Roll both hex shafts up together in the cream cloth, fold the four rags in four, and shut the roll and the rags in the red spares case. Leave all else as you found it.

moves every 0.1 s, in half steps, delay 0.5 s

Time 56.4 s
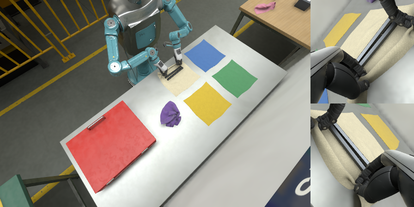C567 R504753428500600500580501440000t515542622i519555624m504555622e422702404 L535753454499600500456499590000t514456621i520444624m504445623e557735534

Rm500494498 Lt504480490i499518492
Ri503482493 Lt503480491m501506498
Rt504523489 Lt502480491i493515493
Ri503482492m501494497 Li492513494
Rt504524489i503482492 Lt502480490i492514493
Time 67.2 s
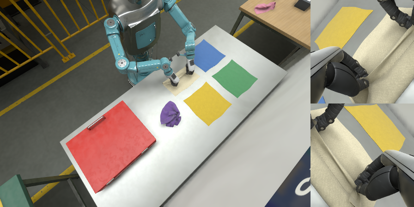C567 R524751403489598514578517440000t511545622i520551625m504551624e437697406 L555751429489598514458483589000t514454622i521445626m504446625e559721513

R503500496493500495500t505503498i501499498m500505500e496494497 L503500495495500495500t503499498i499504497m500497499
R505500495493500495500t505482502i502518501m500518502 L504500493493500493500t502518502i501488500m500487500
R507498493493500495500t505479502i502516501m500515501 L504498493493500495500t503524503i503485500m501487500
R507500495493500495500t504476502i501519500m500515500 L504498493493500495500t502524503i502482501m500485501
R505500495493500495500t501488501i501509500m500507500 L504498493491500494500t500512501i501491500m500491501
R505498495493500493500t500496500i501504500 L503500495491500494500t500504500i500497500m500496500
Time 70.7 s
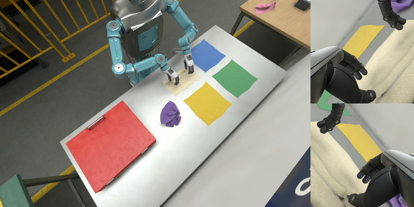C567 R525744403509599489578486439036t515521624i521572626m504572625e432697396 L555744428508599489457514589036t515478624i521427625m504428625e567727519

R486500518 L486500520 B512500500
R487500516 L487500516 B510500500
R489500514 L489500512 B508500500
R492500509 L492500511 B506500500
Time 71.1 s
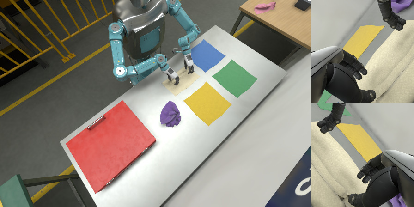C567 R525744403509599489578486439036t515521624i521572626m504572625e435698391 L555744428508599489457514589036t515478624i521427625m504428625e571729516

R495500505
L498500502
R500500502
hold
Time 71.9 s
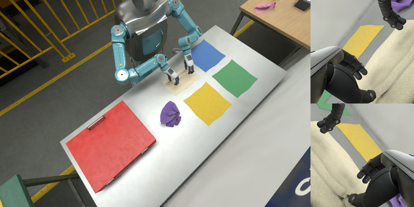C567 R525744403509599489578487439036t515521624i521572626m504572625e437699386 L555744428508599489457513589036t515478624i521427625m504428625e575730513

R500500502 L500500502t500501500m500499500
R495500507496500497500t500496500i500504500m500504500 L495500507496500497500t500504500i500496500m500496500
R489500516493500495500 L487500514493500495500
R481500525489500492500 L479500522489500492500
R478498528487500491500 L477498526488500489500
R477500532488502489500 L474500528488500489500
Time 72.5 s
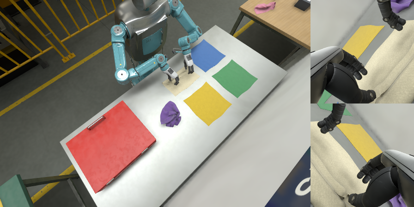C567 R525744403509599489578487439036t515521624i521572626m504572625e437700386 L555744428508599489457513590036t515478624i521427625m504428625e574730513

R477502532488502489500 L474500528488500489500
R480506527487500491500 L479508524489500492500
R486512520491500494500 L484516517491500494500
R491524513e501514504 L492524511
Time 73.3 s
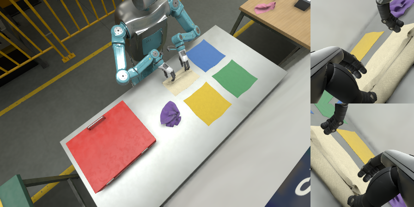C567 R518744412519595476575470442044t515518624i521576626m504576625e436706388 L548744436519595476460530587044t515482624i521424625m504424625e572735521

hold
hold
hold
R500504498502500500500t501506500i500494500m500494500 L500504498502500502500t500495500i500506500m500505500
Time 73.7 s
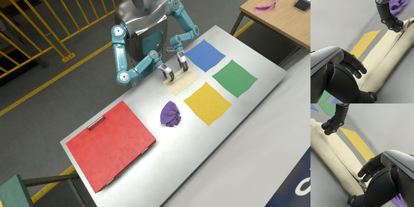C567 R517750414520594474575468442044t515518624i521576626m504576625e436709389 L546750438521594474461533586044t515482624i521424625m504424625e571737525

R500506498504500503500t501511500i500488500m500488500 L500504498504500503500t500489500i500512500m500511500
R503506496504500503500t501512500i500487500m500488500 L503504496504500503500t500488500i500512500m500512500
R503504496504500503500t500501500i500498499m500499499 L503504496504500503500t500499500i500501500m500501500
Rt500505499i499495499m500498499 Lt501497500i500504499m500501500
Rt501509498i499491498m500497499 Lt501492498i499508498m500502499
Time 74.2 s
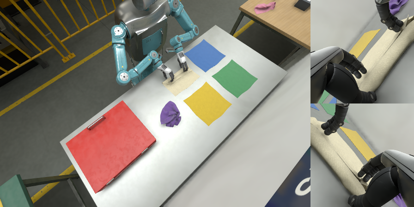C567 R517750414520594474575468442042t514519624i521576626m504576625e436709389 L546751438521594474460533586043t515481624i521424625m504424625e571737526

Rt501511498m500495499 Lt501489498i499510498m500505499
hold
Rt500503499 Li500509498
Rt500502499i500494498m500498500 Lm500502500
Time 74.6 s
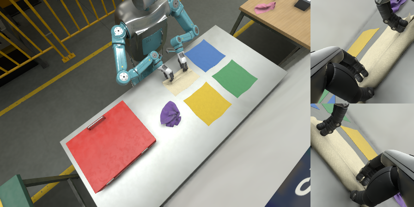C567 R517751413519595476576470442025t515528624i521568625m504566625e436709389 L546751437519595476460530587026t515473624i521432626m504433625e571737525

Rt500502500 Lt500496499i500508498
Rt500502500 Lm500502500
Li500504499
Rt500503499i500496500m500499500 Lt500497500i500503500m500502500
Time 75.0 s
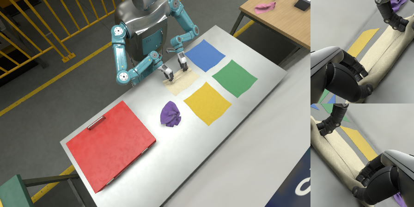C567 R517750413519595476575470442010t516537622i521562625m504562624e436708389 L546751437519595476460530586016t516466623i521434626m504437624e571737525

Rt500502500i500497500
Rt499501500 Lt500501500i500501500
Rt499500500 Li500502500
Rt499499501i500498500m500500501 Lt500502501
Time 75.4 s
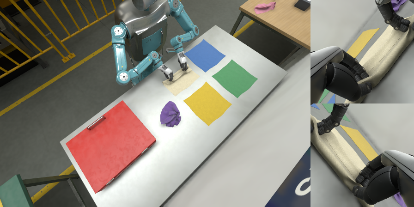C567 R517751414519595476576471442007t516538622i521559624m504560624e435709389 L546751437519595476460530587007t516462622i521442624m504439624e571737525

Rt499498501i500499500 Lt500502501i500501500m500500501
Rt499495502i500501501m500501501 Lt500502501m500499501
Lt500502501
Rt500498500i500499500
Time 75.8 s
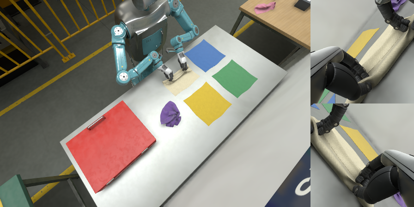C567 R517751413519595476576470442006t516538623i521560625m504559624e436708389 L546751437519595476460530587006t516462622i521442624m504440624e571737525

Rm500499500 Lt499502501i500500501
hold
R500498500t500499500i501500500m500501500 L502498500t500502500i500498500m500498501
R502490498t500492501i501507500m500509501 L502490498t500508500i500491500m500491501
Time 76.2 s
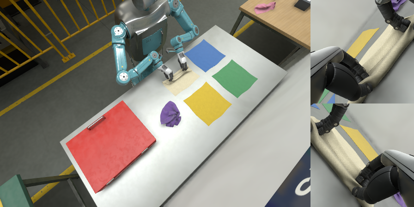C567 R517751413519595477576471442011t515535624i521561625m504560625e436709389 L546751437519595476460530587009t516465623i521441625m504441624e571737525

R503484496t500484501i500516500m500517501 L502486498t500516500i500483500m500486500
R502488498t500483500i500517500m500517500 L500488498t500517500i500482500m500483500
R503494496502500500500m500512500 L503494496502500502500e505492493
R503498495505500503500 L505498495505500505500m500494500e508490489
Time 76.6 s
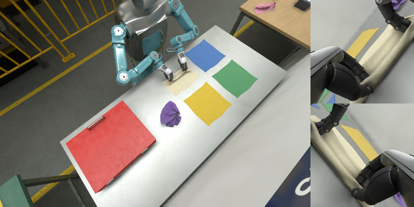C567 R517751413518595477576471442012t515533624i521561626m504559625e436709389 L546751437519595476460529587013t515467625i521440626m504440625e571737525

R505500493509500508500m500502500 L505500493509500506500i500499500
R505500493509500508500 L505500493509500506500
R505500493509500506500 L505502493509500508500
R505504493509500506500 L505504493509500508500
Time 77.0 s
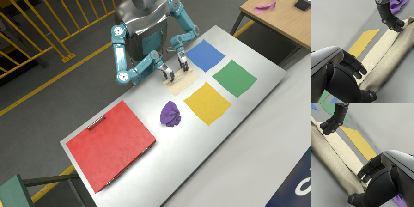C567 R517749413518596477576471442044t515518625i521577626m504576626e436708388 L547749437518595477460529587044t515483625i521423626m504424625e571737523

R507508493509500508500 L506506491509500508500
R507508493509500508500 L505508493509500508500
R505508495509500508500 L505508495509500506500
R503508496509500506500 L503508496509500506500
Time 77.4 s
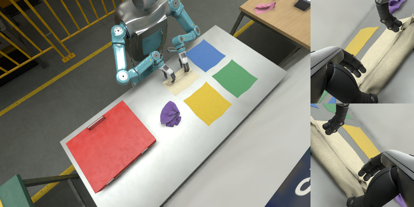C567 R518749412514597482577478440050t515515624i521579626m504579626e436706388 L548749436514597482459522588051t515486624i521421626m504420625e572735521

R501508496507500505500 L503508496507500505500
R500508498505500503500 L502508498
R500506498e502494498 L500506500502500502500
Re502494498
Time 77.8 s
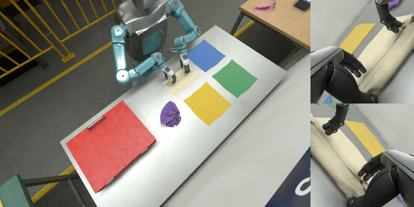C567 R519750411509599489578486439050t515514624i521579626m504580626e436705387 L549750435509599489458514589051t515486624i521421626m504420625e572734519

hold
hold
hold
hold
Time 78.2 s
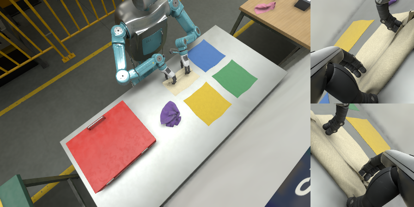C567 R520752410506600493578491438050t515514624i521579626m504580626e436705387 L549752434506600493457509590051t515486624i521421626m504420625e572734517

R500502502
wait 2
Lt500499500
hold
Rt500499501
Rt500506501i500494500m500494500 Lt500494500i500506500m500506500
R500502502t500511500i500489500m500488500 Lt500489500i500511500m500511500
R498504502t500512500i500487500m500488500 L500502500t500488500i500513500m500512500
Rt501503499i500498499m500499499 Lt500490500i500506500m500505500
R500506498t501509498i499494499m500498499 L500502500t500496500i500506500m500505500
R500506498500500502500t501514497i499490498m500496499 Lt500496499i500506499m500502500
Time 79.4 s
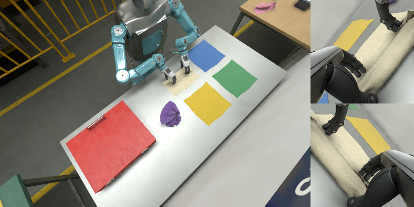C567 R520752410506600493578492438049t515515625i521579626m504579626e437704387 L549752434505600493457508590050t515485624i521421626m504421625e572734517

R500506498502500502500t501516497i499489498m500494499 L500504498502500500500t501490498i500511498m500504499
Lt501484496i500514496m500506498
Rt501513497m500498499 L500504500502500500500t501483496
Rt501508499i500493499m501500500
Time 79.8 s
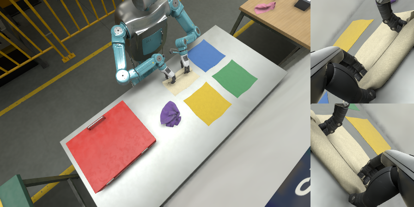C567 R519752411506600493578492438033t515522625i521571626m504570625e437704387 L549752434505600493457509590032t515477625i521429626m504432625e572734517

Rt500507499 L500504500
hold
Rt501509498i500492498
Rt501510498i500491498m500498500
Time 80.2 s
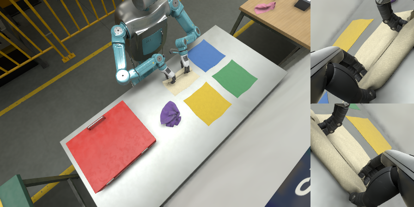C567 R519752411505600494578493438030t515524624i521571626m504567625e437704387 L549752434505600494457508590029t515477625i521431626m504435625e572734517

Rt501511498
Rt501512497i500490498
Rt501513497i500489498m500498499
Ri500490498
Rt500507499i500493499m500499500
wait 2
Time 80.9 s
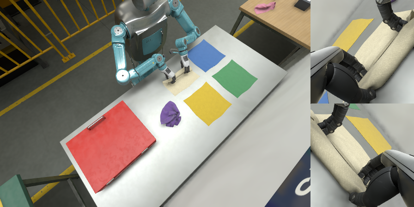C567 R519752411505600494578493438030t515524624i521571626m505567625e437704387 L549752434505600494457508590029t516477625i521431626m504435625e572734517

Rt500509498i500492498
Rt500510498
Rt500511498i500491498m500498499
Rt500512498i500490498
Rt501513497
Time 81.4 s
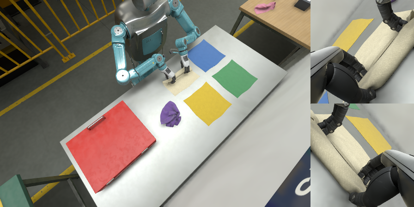C567 R519752411505600494578493438030t515524624i521571626m505567625e437704387 L549752434505600494457508590029t516477625i521431626m504435625e572734517

Rt500509498i499492498m500499499
Rt500508499i499493499
Rm500499500
Ri500492499
Rt500510498
Rt500511498i500491498
Rt501512497i500490497m500498499
Rt500508499i500493499m500499500
Ri500493499
hold
Rt500509498i500492498
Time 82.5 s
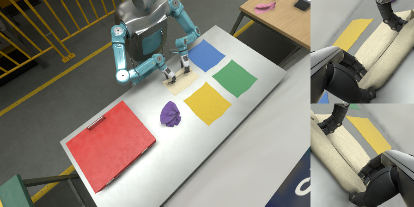C567 R519752411505600494578493438030t515524625i521571626m505567625e437704387 L549752434505600494457508590029t516477625i521431626m504435625e572734517

R500506498502500502500t500511498i500491498m500498499 L500504500502502502500t501482496i499514497
R500504498507500505500t500512497i500490498 L500502500507502505500t501481495
R500502500512500511500t500508499i500492499m500499500 L500502500512500511500t501483496
R500502498516500513500 L500500498518500514500t500489497i500510497m501502499
R503502496517500516500 L502500498520502514500t499492499i500509498
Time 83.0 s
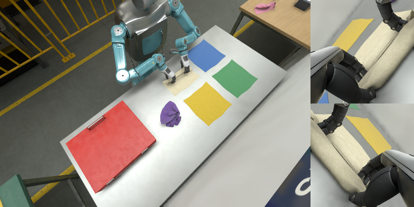C567 R519752411505600494578493438030t515524625i521571626m505567625e437704387 L549752434505600494457508590029t516477625i521431626m504435625e572734517

R503500495519500516500t500508498 L503500496520502514500
R503500495519500516500m500498499 L503500496520500514500t499493499m500501500
R503500496520500514500i499493498 L505500495519500516500
R503500496520498514500 L505500495519500516500t499493498
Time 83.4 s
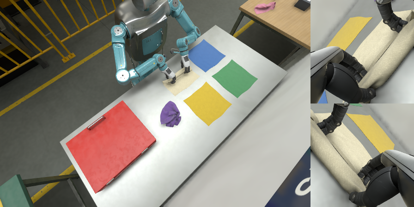C567 R519752411500600500578500438029t516525625i521571626m505567625e437703387 L549752434500600499456501590027t516475625i521432626m504436625e572734515

R503498495520498514500 L505500495518500514500m500501500
R504498493518500514500 L503500495518500514500t500493498i500507498e508478479
R503500496510500510500 L503500496513500509500
Rt500505499i500496499
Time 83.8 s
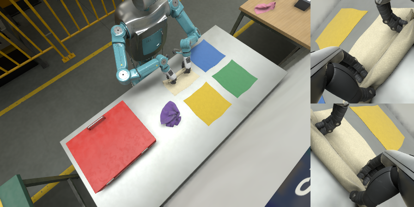C567 R520751410489599513577517439025t516527624i521569626m505566625e439701386 L549751434489599513458484589024t516474625i521433626m505437624e572732510

Rt500505499 Lt500495499i500504499
Rt500506499i500496499m500499500 Lt500495499i500505499m500501500
R500502498t500506499i500496500m500498500 Lt500494499
Rt500506498i500495499 Lt500493499i500505499m500502500
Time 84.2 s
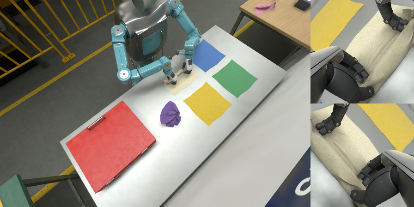C567 R520751410480594526575532442020t516530623i521565624m505565624e442700386 L549751433479594526460468586018t516471623i521437625m504438624e572728505

Rt500508498i500494499m500497500 Lt500491498i499506498m500502499
Rt500505499 Lt500490497i499507498m500503499
Rt500504499 Lt500490497i499507498m500503499
Rt500506499i500495499m500498500 Li500507498
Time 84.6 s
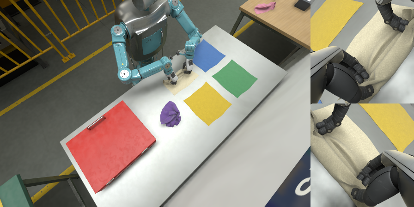C567 R520750410479594526575533443015t516533623i521563624m505564624e443699387 L549750433479594527460467586015t516469623i521439625m504438624e573727504

Rt500507498i500495499 Lt500492498m500502500
Rt500509497i500494498m500498499
Rt500507498i500495499 Lt500495499i500505499
Ri500496499m500498500 Lt500498499i500503499
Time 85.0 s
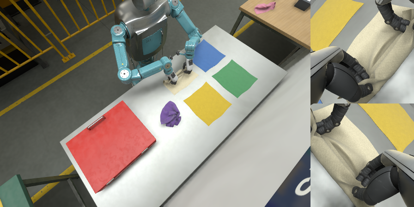C567 R520750410479594526575533443009t516536623i521560624m505561624e443699387 L549750433479594526460467586007t516464622i521443624m504441623e573727504

Lt500499500i500503500m500501500
Lt499501500i500501500
Rt500501500i500498500 Lt499502501m500499501
Rt499499501i500500501m499501501 Lt499502501i500500501
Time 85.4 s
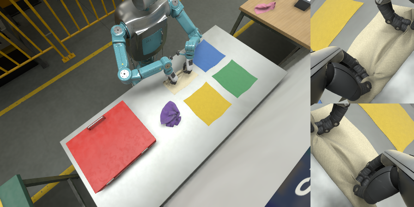C567 R520750410479594526575533442002t516541621i521557623m505559624e443699387 L550750433479594527460467586002t516461622i521444624m504443624e573727504

Rt499497502 Lt499503501i500499501
Ri500501500
Rt499495502i500502501
hold
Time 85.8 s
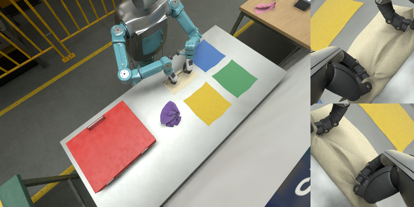C567 R520750410479594526575533442001t516541622i521556624m505558624e443699387 L550750433479594527460467586004t516462622i521445624m505443624e573727504

Lt500501501
Rt500499500i500499500
hold
hold
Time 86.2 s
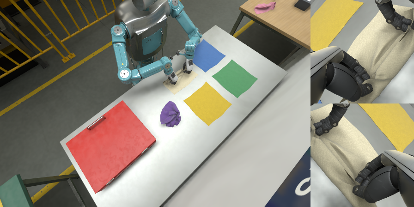C567 R520750410479594526575533442005t516538623i521557624m504559625e443699387 L550751434479594527460467586007t516465623i521444625m504442625e573727504

Rm500499500
hold
Ri500501500m500501500 Lt500501500i500499500
Rt500496500i500505500m500505500 Lt499504500i500495500m500495501
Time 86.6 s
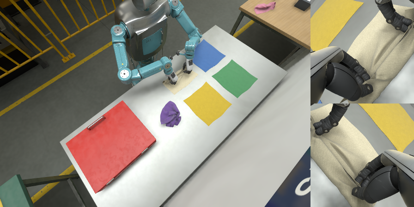C567 R520750410479594526575533443008t515535624i521558626m504559625e443699387 L550751434479594527460467586008t516466624i521443625m504442625e573727504

Rt500491500i500509500m500509500 Lt499508500i500490500m500491501
Rt500490500i500509500m500509500 Lt500508500i500489500m500490500
Rt500492500
Ri500503500
Rt500499500
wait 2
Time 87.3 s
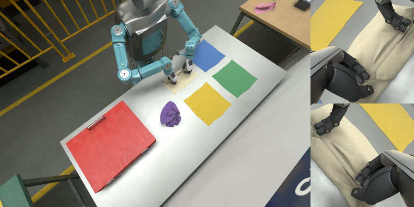C567 R520751410478594526575533443016t515532624i521562625m504563625e443699387 L549751434479594527460467585017t515470624i521439625m504437625e573727504

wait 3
R500492498 L502492498e508490500
R503484495 L505484497e515480497
R506476491496502497500 L507478493496500497500e519474496
R506474489493504495500 L508474491495498495500e515478495
R509478484491504494500 L513476488493496495500
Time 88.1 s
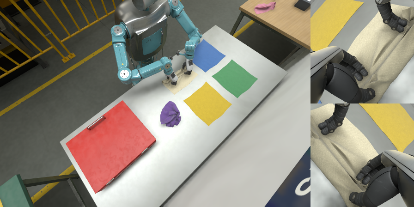C567 R520751410478594526575533442029t515524624i521568625m504569625e442699387 L550751434479594527460467586029t515475624i521431625m504431625e573727504

R510486480491504494500 L517484487491496492500
R513494476491504494500 L522494484491496492500
R516500473491504494500 L523502484491496492500
R516504473489504494500 L524504482491496492500
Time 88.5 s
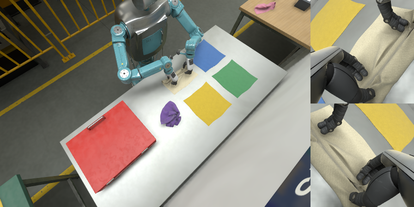C567 R521748409479594526575532442029t515524624i521569625m504569625e443698386 L550748433480594526460468586029t515475624i521431625m504431625e575724504

R516504473489504492500e500496498 L524504482491496492500
R516504473489504492500 L524504480489496492500
R516504471489506492500 L524504480490494490500
R516504473489506494500 L524504482490494490500
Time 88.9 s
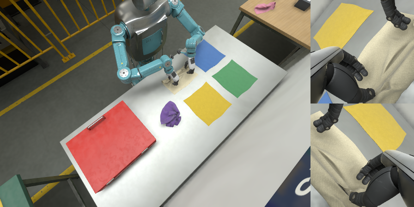C567 R523745404484597520574525438029t515524624i521569625m504569625e443696386 L554744430484597520456475586029t515475624i521431625m504431625e577722503

R514504472489504494500 L524504482491496492500
R516504473489504492500 L524504482491496492500
R515506474491504492500 L524504482489496492500
R512504480493504495500 L517504487491496492500
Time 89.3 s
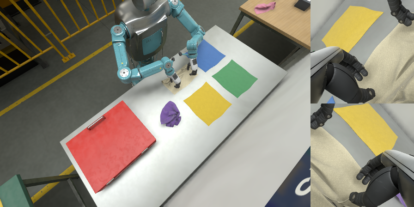C567 R527745398490599513573516434029t515524624i521569625m504569625e443696386 L559745426489599513452483586029t515475624i521431625m504431625e578722504

R507502487495502497500 L512502492
R503500495 L505500495498498498500
hold
hold
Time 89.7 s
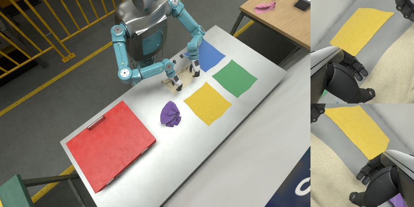C567 R530746392495600506571508430029t515524624i521569625m504569625e444697386 L565746422495600506448492585029t515475624i521431625m504431625e578722504

hold
hold
R500512500 L500512502
R500524500 L497522505
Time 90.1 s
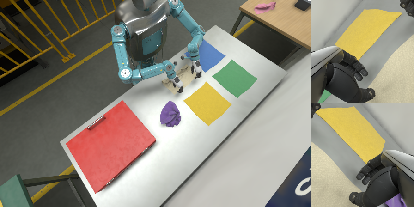C567 R532747389498600502570503429029t515524624i521569625m504569625e444697386 L568747419499600502446497584029t515475624i521431625m504431625e578722505

R500526500 L497526504
R500522500 L498522502
R500516500 L500518500
R500512500 L500512500
R500508500 L500508502
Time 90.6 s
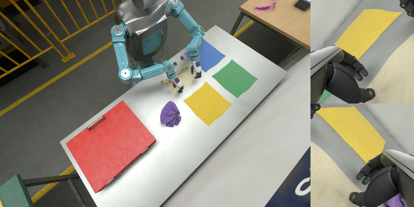C567 R532748389498600502570503429029t515524624i521569625m504569625e444698387 L567748420499600502446497584029t515475624i521431625m504431625e578722505

R500508500 L500506502
hold
hold
R498506502t500502500i500499500m500498500 L500504502t500497500i500502500m500502500
